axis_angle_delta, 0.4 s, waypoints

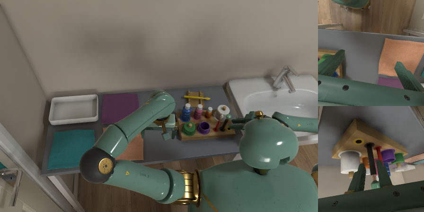R 476 -44 104, 39 62 -68, -85 52 -1, 25. L 360 313 181, 0 0 -100, 0 100 0, 110. Base. Camera -127 361 996, 61 -5 -79, -1 -100 6

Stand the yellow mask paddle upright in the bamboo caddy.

right position: 0.7 -2.7 3.5; rotation: 0.24 0.70 -0.68 8.1
left position: 0.0 0.0 0.0
